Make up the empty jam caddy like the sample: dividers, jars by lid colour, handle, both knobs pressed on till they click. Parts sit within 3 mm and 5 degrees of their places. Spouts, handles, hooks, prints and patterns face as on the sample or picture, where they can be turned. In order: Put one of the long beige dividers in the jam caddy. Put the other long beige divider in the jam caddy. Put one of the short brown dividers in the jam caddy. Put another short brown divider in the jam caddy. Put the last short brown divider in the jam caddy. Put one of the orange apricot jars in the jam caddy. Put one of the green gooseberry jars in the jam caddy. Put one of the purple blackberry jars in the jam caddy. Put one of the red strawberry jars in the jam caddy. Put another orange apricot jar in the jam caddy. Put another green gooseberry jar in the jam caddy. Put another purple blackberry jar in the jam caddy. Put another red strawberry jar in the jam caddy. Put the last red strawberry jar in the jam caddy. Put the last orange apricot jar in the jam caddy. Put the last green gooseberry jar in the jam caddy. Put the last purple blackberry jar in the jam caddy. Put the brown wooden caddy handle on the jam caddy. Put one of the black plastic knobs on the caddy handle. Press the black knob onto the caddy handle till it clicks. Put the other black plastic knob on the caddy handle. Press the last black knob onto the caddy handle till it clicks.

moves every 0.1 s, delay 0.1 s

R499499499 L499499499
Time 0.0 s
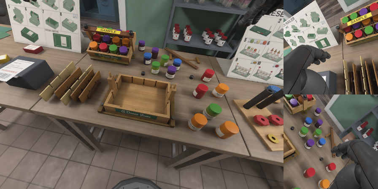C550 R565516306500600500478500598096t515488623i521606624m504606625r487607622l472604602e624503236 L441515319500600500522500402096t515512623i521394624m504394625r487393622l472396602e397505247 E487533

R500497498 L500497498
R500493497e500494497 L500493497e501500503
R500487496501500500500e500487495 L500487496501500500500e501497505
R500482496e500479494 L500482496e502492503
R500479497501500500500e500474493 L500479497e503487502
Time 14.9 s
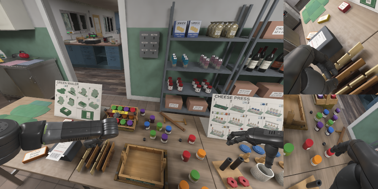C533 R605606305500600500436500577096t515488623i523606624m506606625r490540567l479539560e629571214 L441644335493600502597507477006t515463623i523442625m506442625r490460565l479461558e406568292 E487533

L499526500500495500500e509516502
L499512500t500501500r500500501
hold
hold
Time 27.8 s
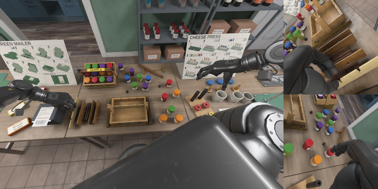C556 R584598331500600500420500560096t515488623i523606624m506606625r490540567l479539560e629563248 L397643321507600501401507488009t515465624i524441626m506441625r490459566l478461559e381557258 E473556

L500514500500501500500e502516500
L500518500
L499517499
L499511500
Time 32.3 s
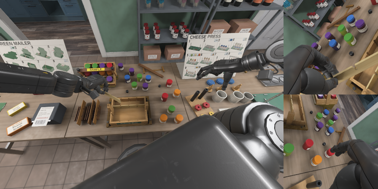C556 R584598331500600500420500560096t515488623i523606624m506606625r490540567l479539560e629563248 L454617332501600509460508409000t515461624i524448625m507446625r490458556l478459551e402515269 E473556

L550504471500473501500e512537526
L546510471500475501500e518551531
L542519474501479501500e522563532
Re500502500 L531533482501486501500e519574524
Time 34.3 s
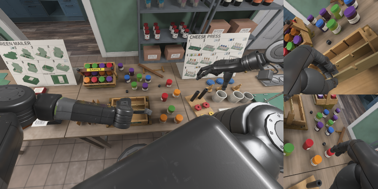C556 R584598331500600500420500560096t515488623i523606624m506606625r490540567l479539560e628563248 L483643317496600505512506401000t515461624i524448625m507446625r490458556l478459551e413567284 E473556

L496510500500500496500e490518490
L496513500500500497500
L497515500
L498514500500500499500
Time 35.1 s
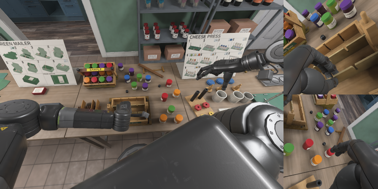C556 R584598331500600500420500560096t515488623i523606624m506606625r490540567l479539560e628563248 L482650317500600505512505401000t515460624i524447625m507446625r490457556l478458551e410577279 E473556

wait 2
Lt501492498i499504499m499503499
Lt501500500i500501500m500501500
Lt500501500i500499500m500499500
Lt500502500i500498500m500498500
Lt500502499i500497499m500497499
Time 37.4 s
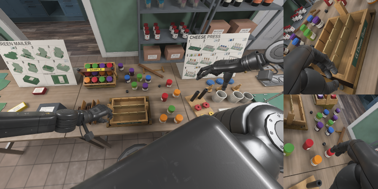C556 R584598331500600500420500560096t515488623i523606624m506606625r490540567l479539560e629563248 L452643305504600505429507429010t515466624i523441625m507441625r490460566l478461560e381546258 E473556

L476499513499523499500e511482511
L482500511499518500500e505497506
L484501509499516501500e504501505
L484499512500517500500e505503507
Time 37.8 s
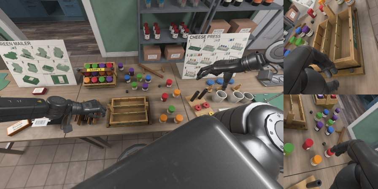C556 R584598331500600500420500560096t515488623i523606624m506606625r490540567l479539560e628563248 L442643310506600503411506456010t515466624i523441625m507441625r490460566l478461560e385538261 E473556

L481499518500522499500e504513508
L477499524500526499500e504522509
L476501523500522500500e504526509
L481500518500514500500e503521507
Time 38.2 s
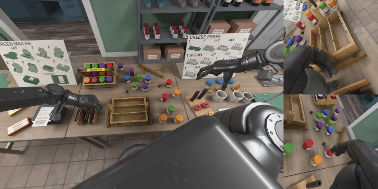C556 R584598331500600500420500560096t515488623i523606624m506606625r490540567l479539560e629563248 L435643318507600501401507485010t515466624i523441625m507441625r490460566l478461560e387543264 E473556

L489500509500507500500e503513504
L496499503
L499499500500500500500
hold
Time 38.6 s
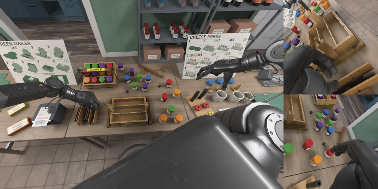C556 R584598331500600500420500560096t515488623i523606624m506606625r490540567l479539560e629563248 L431643322507600501400507495010t515466624i523441625m507441625r490460566l478461560e388548266 E473556

hold
hold
L499508500e499510499
L498516500e499518499
L498519499e499522499
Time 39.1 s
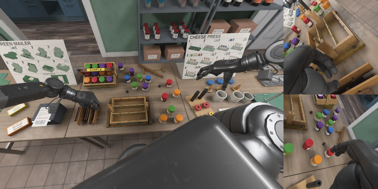C556 R584598331500600500420500560096t515488623i523606624m506606625r490540567l479539560e629563248 L431644322507600501400507494010t515466624i523441625m507441625r490460566l478461560e388549266 E473556

L498515500e499519498
L499509500e499514498
hold
hold
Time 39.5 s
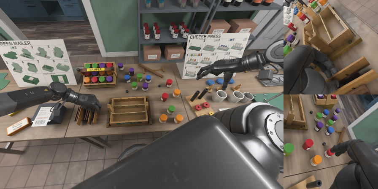C556 R584597331500600500420500560096t515488623i523606624m506606625r490540567l479539560e629563248 L431650322507600500400507494010t515466624i523441625m507441625r490460566l478461560e387557265 E473556

hold
Lt500497500i500503500m500502500
Lt500495500i500505500m500504500
Li500505500m500504500
Lt500495500i500506500m500504500
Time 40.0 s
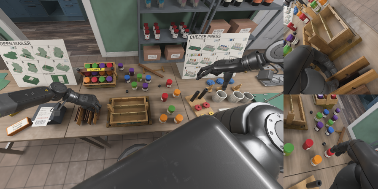C556 R584598331500600500420500560096t515488623i523606624m506606625r490540567l479539560e629563248 L431650322507600500400507494006t515464624i523443626m507443625r490460566l478461560e387557265 E473556

L499498500t500499500i500505500m500505500
L500489500t500497499i500502499m499501500
L499477500t501491497i499504498m499503498r500500499l501500499
L499462500t502484494i498505497m499504497r500500497l501500497e491480490
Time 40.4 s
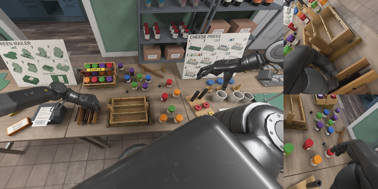C556 R584598331500600500420500560096t515488623i523606624m506606625r490540567l479539560e629563248 L431647322507600500400507494001t515463625i524447626m506446626r490460566l478461560e386554264 E473556

L500453499t502483493i498507497m499506496
L507449499t502484494i498508497m500507497r500500497
L517451500501500500500r500500497l501500497
L531460501m500507497
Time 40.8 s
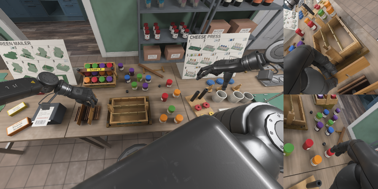C556 R584598331500600500420500560096t515488623i523606624m506606625r490540567l479539560e629563248 L432631322507600501400507494000t515460624i523446626m506446625r490460563l479461557e384546261 E473556

L542471502501500499500r500500497
L549482502501500499500r500499497l500500498
L552489502
L553496502501500500500
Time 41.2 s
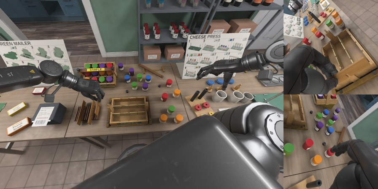C556 R584598331500600500420500560096t515488623i523606624m506606625r490540567l479539560e629563248 L448618322507600502400507494000t515460624i523446626m507446625r490460559l479461554e387536264 E473556

L553501502502500499500r500499498l500499498
L553505502502500499500
L552508501
L550514502501500500500r499499499l500499499
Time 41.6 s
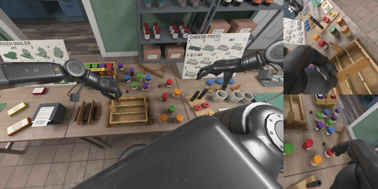C556 R584598331500600500420500560096t515488623i523606624m506606625r490540567l479539560e628563248 L470618323507600504400507494000t515460624i523446626m507446625r490459557l479460552e397533273 E473556

L547520502502500499500
L540529501
L530535501t501485495r500498499l500499500
L516532501
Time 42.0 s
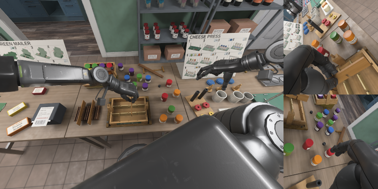C556 R584598331500600500420500560096t515488623i523606624m506606625r490540567l479539560e628563248 L490627324508600506400508495000t515460624i523446626m507446625r490458556l478459551e411537283 E473556

L506524500501500500500
L501513500
hold
hold
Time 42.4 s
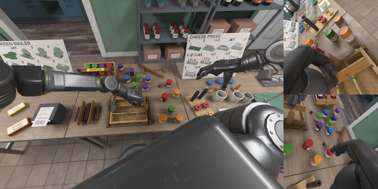C556 R584598331500600500420500560096t515488623i523606624m506606625r490540567l479539560e628563248 L495637324508600506400508495000t515460624i523446626m507446625r490457556l478458551e416545286 E473556

hold
L498502499501498500500
L498505499
L498506499
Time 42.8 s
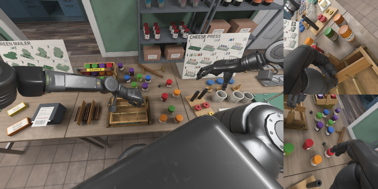C556 R584598331500600500420500560096t515488623i523606624m506606625r490540567l479539560e628563248 L495638324507599507401508493000t515460624i523446626m507446625r490457556l478458551e416545286 E473556

L499505500500499499500
L499505499
L499505498
L499505498
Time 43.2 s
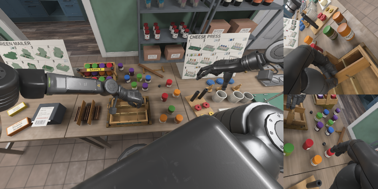C556 R584598331500600500420500560096t515488623i523606624m506606625r490540567l479539560e628563248 L495641323508599507401509492000t515460624i523446626m507446625r490457556l478458551e415547286 E473556

L500506500499500500500
L500509502497500500500
L499511503495500500500
L498513502496500500500
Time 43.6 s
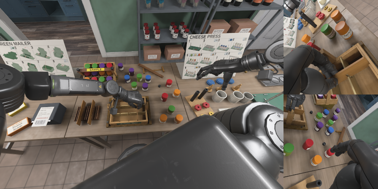C556 R584598331500600500420500560096t515488623i523606624m506606625r490540567l479539560e628563248 L495644323508600505401508492000t515460624i523446626m507446625r490457556l478458551e416550287 E473556

L499515501498500500500
L499513500e500517499
L499508500
L498503500
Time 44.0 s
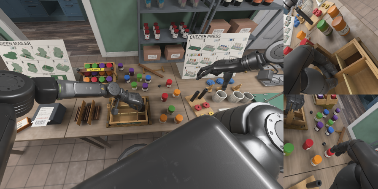C556 R584598331500600500420500560096t515488623i523606624m506606625r490540567l479539560e628563248 L495650324508600502401508492000t515460624i523446626m507446625r490457556l478458551e417557287 E473556

hold
L499500500
hold
hold
Lt501493497i499504498m499504498
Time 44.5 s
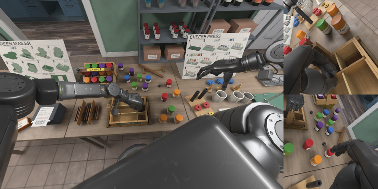C556 R584598331500600500420500560096t515488623i523606624m506606625r490540567l479539560e628563248 L495650324508600502401508492000t515460624i523446626m507446625r490457556l478458551e417558287 E473556

Lt501500500i500501500m500501500
Lt500501500i500499500m500499500
Lt500501500i500498500m500498500
Lt500502500i500497500m500497500
Lt500502500i500497500m500497500
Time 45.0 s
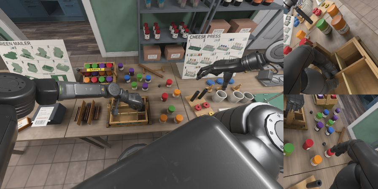C556 R584598331500600500420500560096t515488623i523606624m506606625r490540567l479539560e628563248 L495650324508600502401508492002t515462625i523445626m507444625r490457556l478458551e417558287 E473556

Lt500503500i500497500m500497500
Li500497500r500502504l501502503
Li500498500l500501503
Lr500502507l501502506
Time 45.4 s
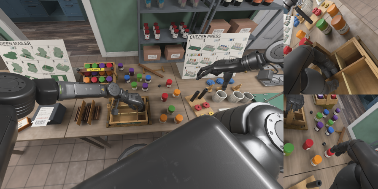C556 R584598331500600500420500560096t515488623i523606624m506606625r490540567l479539560e628563248 L495650324508600502401508492008t515465625i523441626m506441625r490457556l478459551e417558287 E473556

L499493500l500501503
L499483500r500500502l500500502
L493471502r500500502l500500502
L482462504r500500502
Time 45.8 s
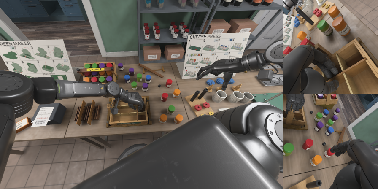C556 R584598331500600500420500560096t515488623i523606624m506606625r490540567l479539560e628563248 L495647324508600502401508492010t515465624i523440626m506441625r490459563l478460556e416555287 E473556

L468463508
L456473511499501500500r500500502l501500501
L449486512l501500501
L445494513r500501501
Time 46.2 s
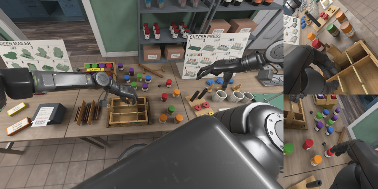C556 R584598331500600500420500560096t515488623i523606624m506606625r490540567l479539560e628563248 L481633327508600501401508492010t515465624i523440626m506441625r490459565l478460558e405546281 E473556

L444499509
L443500504
L444500498500501500500
L444500493
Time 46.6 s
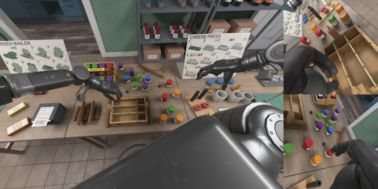C556 R584598331500600500420500560096t515488623i523606624m506606625r490540567l479539560e628563248 L458632330508600501401508493010t515465624i523440626m506441625r490460566l479460559e394549272 E473556

L445500488500501501500
L446501484
L449506482
L453515483
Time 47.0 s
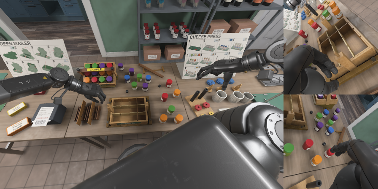C556 R584598331500600500420500560096t515488623i523606624m506606625r490540567l479539560e629563248 L439633327507600501400507494010t515465624i523440626m506441625r490460566l479460559e387550265 E473556

L464521487499501500500
L479523492
L492517497
L498509499
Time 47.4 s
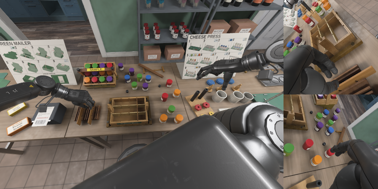C556 R584598331500600500420500560096t515488623i523606624m506606625r490540567l479539560e629563248 L424641321507600501400507494010t515465624i523440626m506441625r490460566l479460559e382556259 E473556

hold
hold
hold
L499507500
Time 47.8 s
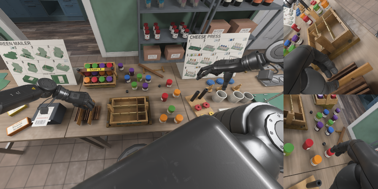C556 R584598331500600500420500560096t515488623i523606624m506606625r490540567l479539560e629563248 L423642321507600501400507495010t515465624i523440626m506441625r490460566l479460559e382556259 E473556

L499516501
L500519500
L499516500
L499509500
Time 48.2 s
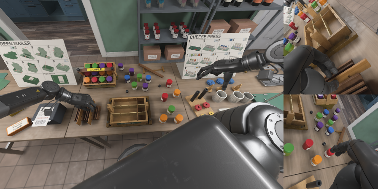C556 R584598331500600500420500560096t515488623i523606624m506606625r490540567l479539560e629563248 L424648321507600500400507495010t515465624i523440626m506441625r490460566l479460559e384560260 E473556

hold
hold
hold
Lt500495500i500506500m500505500
hold
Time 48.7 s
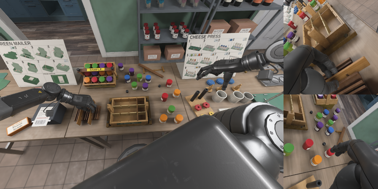C556 R584598331500600500420500560096t515488623i523606624m506606625r490540567l479539560e629563248 L424650321507600501400507495010t515465624i523440626m506441625r490460566l479460559e384562261 E473556

Lt500495500i500507500m500505500
Lt500495500i500505500m500505500
L499493499t501494498i499504499m500502499
L499482499t501488495i498506497m499504497r500500498l500500498
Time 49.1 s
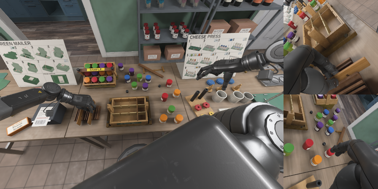C556 R584598331500600500420500560096t515488623i523606624m506606625r490540567l479539560e629563248 L424650321507600501400507495001t515462625i524446627m507446626r490460566l479460559e384562261 E473556

L499467500t502483493i498508496m499506496r500500497
L499453500m499507496l501500497
L505447500i498509496m500508496r500500497
L515447500500500500500r500500497l501499498
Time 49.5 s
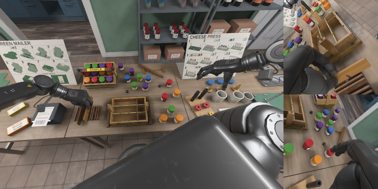C556 R584598331500600500420500560096t515488623i523606624m506606625r490540567l479539560e629563248 L424635321507600501400507495000t515460624i524447626m506446625r490460563l479460556e382554258 E473556

L528455500501500500500i498508497l500500498
L542466501r500500497l500500498
L552480502501500499500
L556490502501500499500r500499497l500499498e517486520
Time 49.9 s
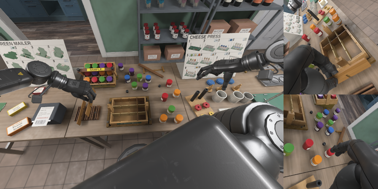C556 R584598331500600500420500560096t515488623i523606624m506606625r490540567l479539560e629563248 L437618322507600502400507495000t515460624i524447626m507446625r490460560l479460554e382542258 E473556

L556498502502500499500
L556503501
L555509501502500499500r500499499l500499498
L554515502
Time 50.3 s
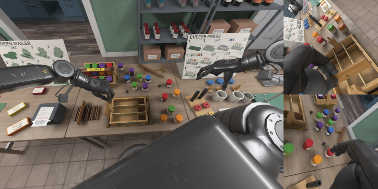C556 R584598331500600500420500560096t515488623i523606624m506606625r490540567l479539560e628563248 L464619322507600504400507495000t515460624i524447626m507446625r490459557l478459552e392537269 E473556

L549524501502500499500
L540534501r499499499
L526537501
L513532500501500500500
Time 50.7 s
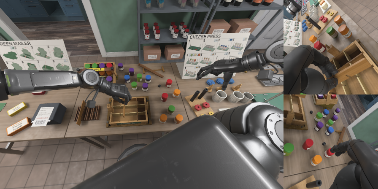C556 R584598331500600500420500560096t515488623i523606624m506606625r490540567l479539560e628563248 L479629323508600506400508495000t515460624i524447626m507446625r490458556l478458551e401541277 E473556

L503521500
L500510499
hold
L499499500
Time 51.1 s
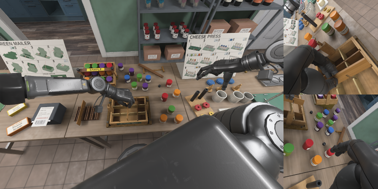C556 R584597331500600500420500560096t515488623i523606624m506606625r490540567l479539560e628563248 L482637323507600506400508495000t515460624i524447626m507446625r490458556l478458551e405548280 E473556

hold
hold
hold
L499503501501497499500
L499507501501495499500
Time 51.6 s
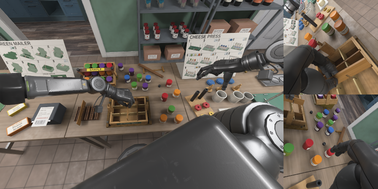C556 R584598331500600500420500560096t515488623i523606624m506606625r490540567l479539560e628563248 L482637323507600506400508495000t515460624i524447626m507446625r490458556l478458551e404548280 E473556

L499507500500496500500
L499505499500498500500
L500505498
L499506497
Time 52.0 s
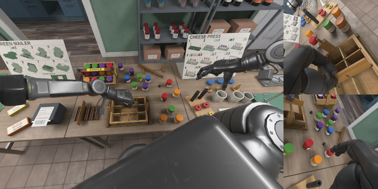C556 R584598331500600500420500560096t515488623i523606624m506606625r490540567l479539560e628563248 L482639323508599508401508490000t515460624i524447626m507446625r490458556l478458551e405548281 E473556

L499506498
L499506500499500500500
L499508502497500500500
L499510503495500500500
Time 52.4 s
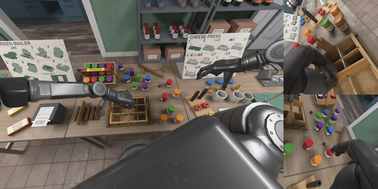C556 R584598331500600500420500560096t515488623i523606624m506606625r490540567l479539560e628563248 L482642322508599507401508490000t515460624i524447626m507446625r490458556l478458551e405550281 E473556

L499513503496500499500t503484494r500499499
L499515502
L499513500499500500500
L499509500
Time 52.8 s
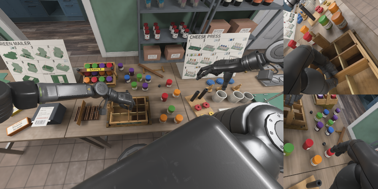C556 R584598331500600500420500560096t515488623i523606624m506606625r490540567l479539560e628563248 L482648323508600502401509489000t515460624i524447626m507446625r490457556l478458551e406556281 E473556

hold
hold
hold
Lt502488496i499506498m499506498
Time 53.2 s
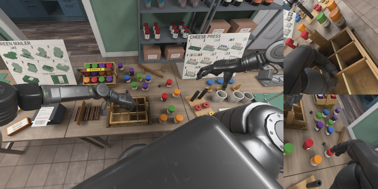C556 R584598331500600500420500560096t515488623i523606624m506606625r490540567l479539560e628563248 L482650323508600502401508489000t515460624i524447626m507446625r490457556l478458551e407558282 E473556

Lt501496499i500502499m499502499
Lt500501500i500499500m500499500
Lt500501500
Lt500502500i499498500m501498500
Lt500502500i500498500m500498500
Lt500503500i500496500m500496500
